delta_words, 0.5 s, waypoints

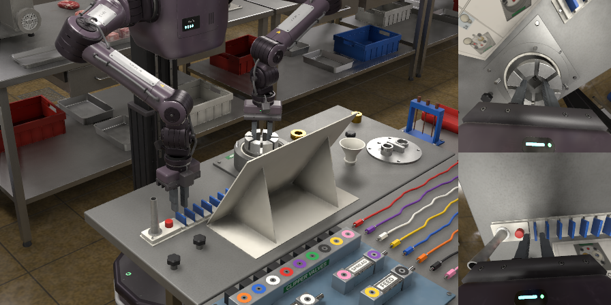R -119 946 1418, 0 100 -1, 74 0 67, 21. L 111 909 1728, 0 100 0, -100 0 5, 32. Base. Camera 1013, 1 49 87, 100 -1 0

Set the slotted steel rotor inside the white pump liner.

R right 0 L left 1 down 7 near 1 tipaway 0 open 18 B500500500
